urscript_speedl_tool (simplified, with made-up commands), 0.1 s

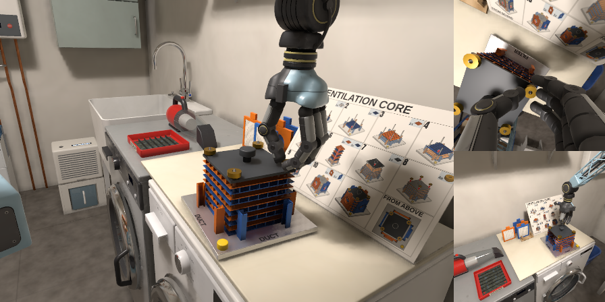R 134 224 568, 0 100 1, 78 1 -62, 20, tips 0 -20 175, 30 12 176, 0 23 179, -30 13 176. Base. Camera 402, 1 36 93, 100 -3 0

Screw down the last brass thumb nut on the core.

speedl(in_tool([0.004, 0.002, 0.000, -0.08, 0.04, 1.77]), a=5)
rq_move(247)
set_thumb([0.000, 0.000, 0.000])
set_index([0.000, 0.000, 0.000])
set_middle([0.000, 0.000, 0.000])
set_ring([0.000, 0.000, 0.000])
set_base([0.000, 0.000, 0.00])
